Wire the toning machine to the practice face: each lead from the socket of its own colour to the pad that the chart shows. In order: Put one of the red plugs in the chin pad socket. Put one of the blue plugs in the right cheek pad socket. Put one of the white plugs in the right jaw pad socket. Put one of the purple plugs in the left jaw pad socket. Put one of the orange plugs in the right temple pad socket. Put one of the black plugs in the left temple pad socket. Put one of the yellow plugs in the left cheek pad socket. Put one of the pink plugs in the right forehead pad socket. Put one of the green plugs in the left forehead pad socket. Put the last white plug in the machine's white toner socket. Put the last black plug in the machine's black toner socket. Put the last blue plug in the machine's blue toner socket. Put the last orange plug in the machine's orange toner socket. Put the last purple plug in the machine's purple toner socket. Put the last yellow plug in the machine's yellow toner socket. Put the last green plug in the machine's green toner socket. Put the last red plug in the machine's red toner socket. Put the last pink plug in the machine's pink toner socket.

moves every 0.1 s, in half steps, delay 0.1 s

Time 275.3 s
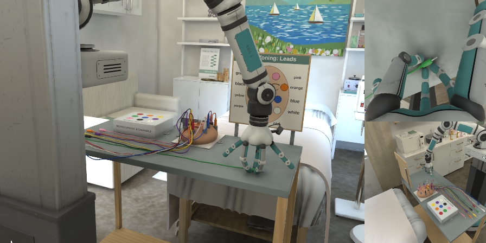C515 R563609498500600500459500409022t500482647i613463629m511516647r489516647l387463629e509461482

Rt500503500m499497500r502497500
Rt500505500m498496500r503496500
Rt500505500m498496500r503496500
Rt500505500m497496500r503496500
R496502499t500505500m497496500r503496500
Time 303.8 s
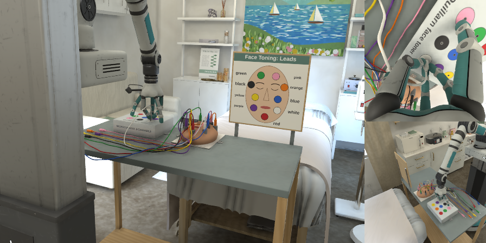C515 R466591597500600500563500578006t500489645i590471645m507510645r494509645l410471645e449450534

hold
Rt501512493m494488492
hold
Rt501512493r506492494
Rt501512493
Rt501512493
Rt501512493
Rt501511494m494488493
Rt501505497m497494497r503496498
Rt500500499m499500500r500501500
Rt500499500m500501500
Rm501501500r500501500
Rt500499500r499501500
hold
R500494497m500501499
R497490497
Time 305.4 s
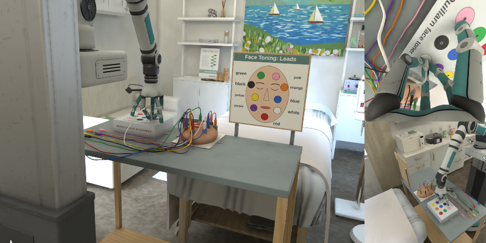C515 R466591597500600500563500578011t500486645i590471645m508512645r493510645l410471645e449450534

R496490499
Rm500499500
hold
hold
Rt500500501i523493484m501501501r500500501l477493484
Rt500503501m499498501r502498501
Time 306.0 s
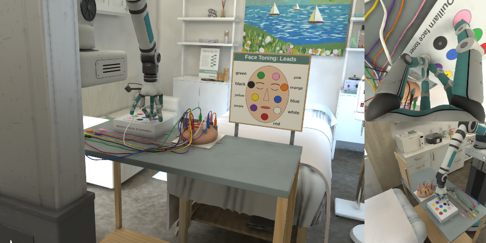C515 R465590598500600500563500578012t500486646i595469642m509511645r492511646l405469642e449449534

Rr502497501
Rm498497500r503496500
Rt500501500m499500500r501499499
Rt500506497i499500501m497497498r503495497l501500501
Rt500512494i495501504m494492495r506491494l504501504
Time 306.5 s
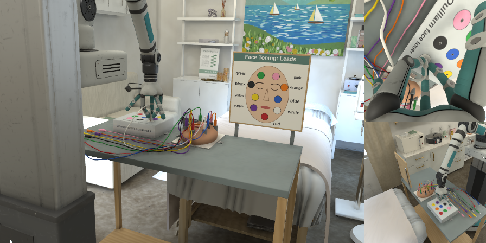C515 R465590598500600500563500578009t500487647i612464629m508511647r493510647l388464629e449449534

Rt500515491i494502505m492490493r508489492l506502505
Ri494502505l506502505
Rt500513492i494502505l506502505
Ri494502505l506502505
Ri494502504l506502504
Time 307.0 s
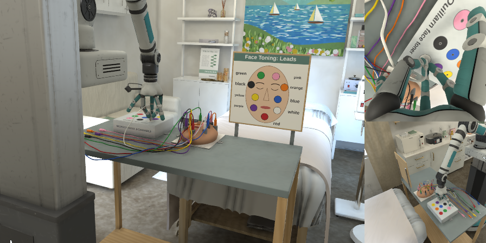C515 R465590597500600500563500578007t500489646i604466637m507510646r494509647l396466637e449449534

Ri494502504l506502504
Rt500517489i493502504m491488491r510486490l506502504
R503498497t500526481i493502504m486481484r515480483l505502503
R504498496t500529476i494502504m484478480r517477479l504501503
Rt500529476i495502503r517477479l503501502
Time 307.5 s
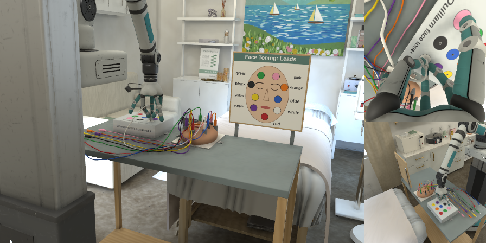C515 R466590597500600500563500578006t500490646i595469642m507510646r494509646l404469642e449449534

R501498496i496501502m483477480
R500506494i498501501l500500499
R500516494i498501501l500500499
R500524492l501500500
R500528492m484477480l504501502
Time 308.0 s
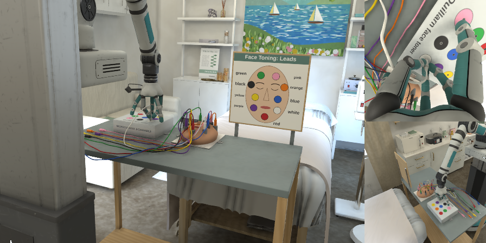C515 R466591597500600500563500578005t500491645i590471645m507510646r494509646l406470643e449450534

hold
hold
R500508494
R500498497t500522484m487483486r513482485
R501498499t500508495m495494496r505493496
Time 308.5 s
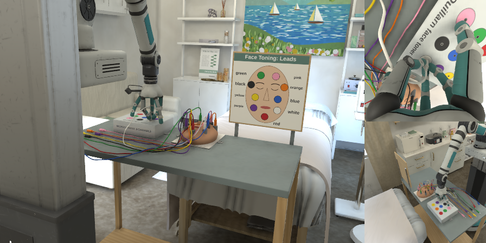C515 R466592597500600500563500578005t500490645i590471645m507509646r494508646l410471645e449450534

R500498497t500500499m500501500r500501500l499500500
Rt500500499
Rm500501499r500501499
Rt500500499m500500499
Rt500498500m502502500r499502500l501500500
Rt500495500i508497496m503504500r496505500l493498496
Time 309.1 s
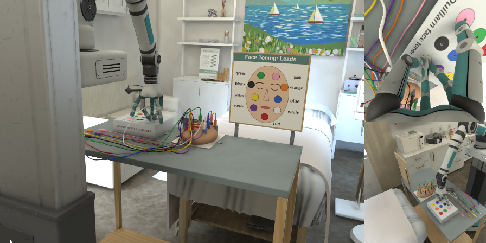C515 R466592597500600500563500578011t500487645i590471645m509512646r493511646l409471645e449450534

Rt500494501i513496492m503505501r495506500l488496493
Rt500496501i513496492m502503501r497504500l487496492
Ri512496491m500501501l489496492
Ri511496491l492497493
Ri509497493l493498494
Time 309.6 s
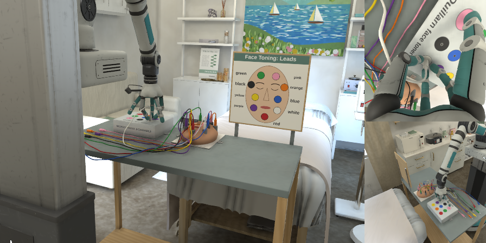C515 R466592597500600500563500578022t500481646i605466635m511516647r489516646l394466636e449450534

Rl494498495
hold
R501494499
R501480499
R500460497
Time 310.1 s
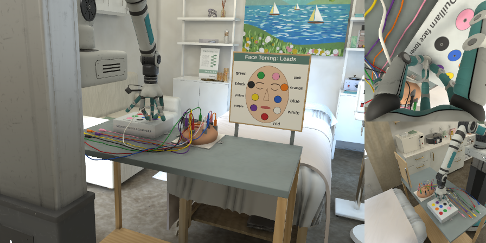C515 R466591597500600500563500578022t500481647i612464630m511516647r489516646l388463630e449449534

R496432493
R487416490500498500500l499500499
R471434486500496500500
R459466482500494500500
R454490481500494500500
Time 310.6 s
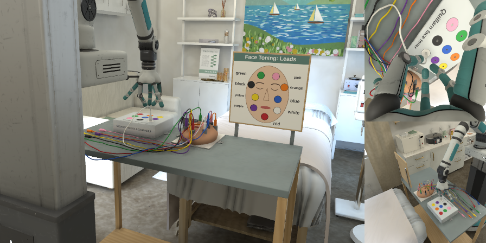C515 R460575595500600500561500580022t500481647i612464630m511516647r489516646l389464631e445437527

R450498480500492500500l498499498
R429506470499490501500
R404514461499486501500
R392526457500486500500
R392536457501486501500
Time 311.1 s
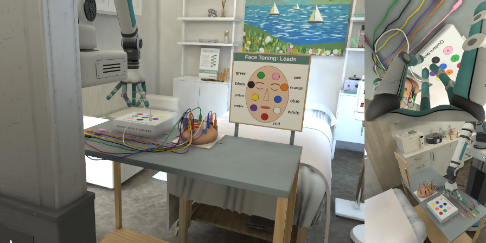C515 R441577588500600500553500585022t500481647i612464630m511516647r489516646l387463629e434433526

R396548458501488501500
R402558461500490500500
R409564462500490500500
R419566466500492503500
R442552474500496503500
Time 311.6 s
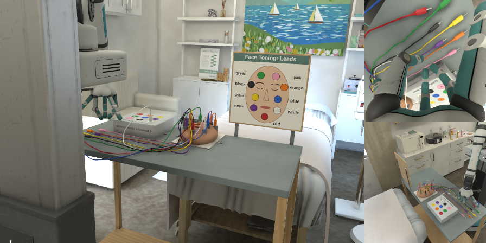C515 R414592578501600500544500590022t500481647i612464630m511516647r489516646l387463629e418441531

R464534485
R483516492501498501500
hold
hold
hold
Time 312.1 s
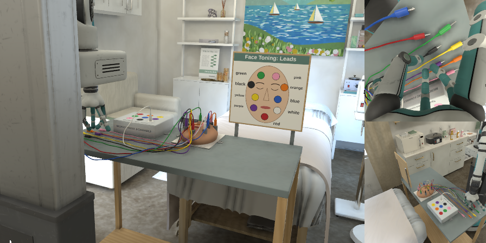C515 R406599575500600500542500591022t500481647i612464630m511516647r489516646l387463629e415444532

R489508503m500499500
R476522508t500503498m498497498r501498499l501501501
R476534508500498500500t500501500m499499500r500500501l501500500
R485540505t500501500m499499500r500499500
R492532500t500503499i499500501m498497499r501498499l502501502
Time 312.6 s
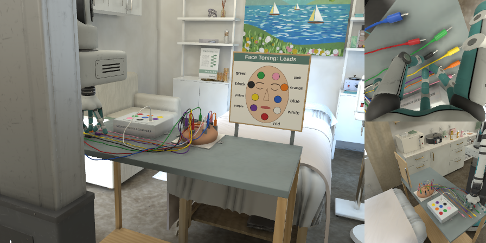C515 R402606577500600500541500591020t500483646i612464630m510514646r489515646l389464630e411451535

R499518499t500500501i500500499m501500500r500499500l499500499
R501506499t500499501r500499501
Ri501500499m501501501r500500501
Ri502499498
R500500497t500503500i503499497m498498500r502498500
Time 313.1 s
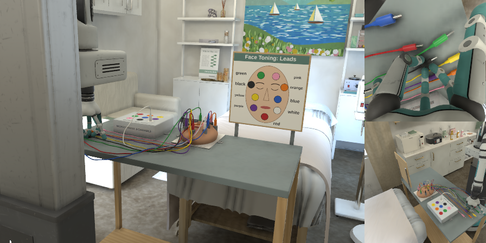C515 R402609577500600500541500591018t500483646i610464632m510513647r490514646l388464629e411453536

Rt500505500m497496500r503496500
hold
Rt500505500m497496500r503496500
Rt500502499m499498499r501499499
Rt500505497i501500499m497496497r503497497l501500501
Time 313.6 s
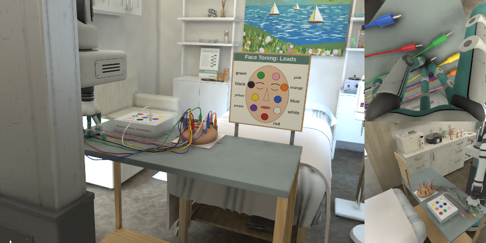C515 R401609577500600500541500591011t500487647i610464632m508511647r492511647l388464629e411453536

Rt500506496i497501503m497495496r504495496l504501504
Ri494502505l506502505
Rt500507496i494502505m497495497l506502505
Rt500506497i495502504l506502505
Ri496501503r503495497l506502505
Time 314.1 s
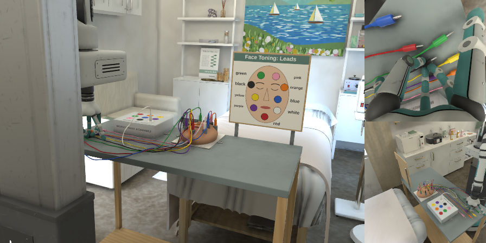C515 R401609577500600500541500591010t500488646i603467638m508511646r492511646l394466635e411453536

Ri497501502l506502504
Rl506502504
R503490497t500509495m495493496r504493496l506502504
R503470497i498501501r505492496l507502504
R507446504500490497500i497501502l507502504
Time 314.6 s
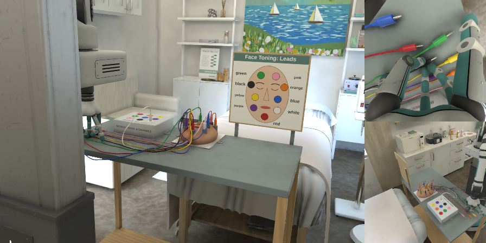C515 R402606577500600500541500591009t500488646i599468640m507510646r492510646l404469641e411451535

R516430515498472493500i496501502l507502504
R527430532497450489500
R539440549497428483500t500510495i497501502
R545448557500414477500i496501502
R548452557502410477500
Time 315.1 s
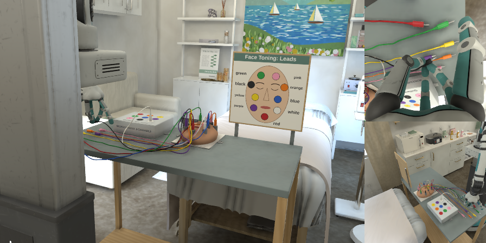C515 R409591586510599501498499600009t500488646i595469643m507510646r493510647l410470645e414442531

R545462551505416480500
R540482544508430483500
R529506531507452487500i498501501m496492496r504492495
R516528518503476494500
R507530507501492499500
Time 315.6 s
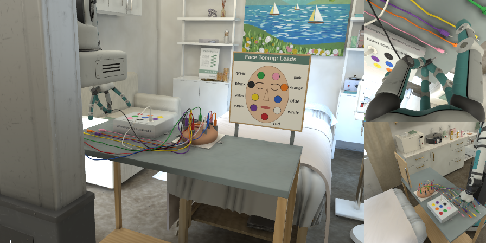C515 R419587598520597515440500580008t500488647i591470645m507510647r493510647l410471645e416443532

hold
R501500496
hold
hold
hold
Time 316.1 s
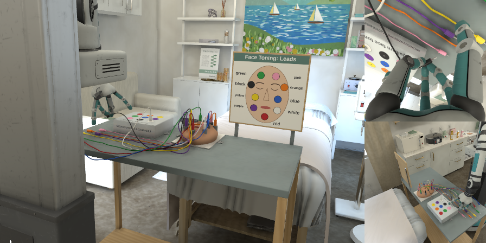C515 R419590599520597516439500579008t500488647i590471645m507510647r493510647l410471645e416445533

R503512500t500508495i499500500m498493496r503494496
R504522501t500507496m499494497
R506524500t500506496m499495497r502495497
R506518500t500506497i501500500r501496498
R504516501i502499499m499496498l498500499
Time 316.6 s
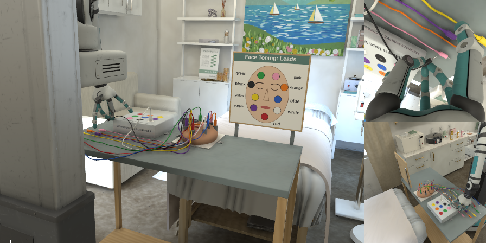C515 R420595600520597516439500579009t500487647i589471645m508510646r493510646l410471645e416449535

R506516503t500506497i503499498l497499498
R507518504t500506497i503499498m499497498r500497499l496499498
R507516504i504499498
Rm498498499l497499498
Ri503499499r499498500
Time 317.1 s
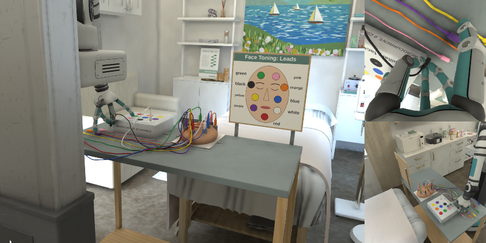C515 R421599600520597515439500579009t500487647i594469643m509509646r493509646l406469643e417452537

Ri502499499l498499499
Rm497498498l498499499
R501494499t500507496i501500499m496497497r499497499
R494482494t500510494i499500500m494494495r501495497l501501500
R488462489t500511494i497501502r502494497l503501502
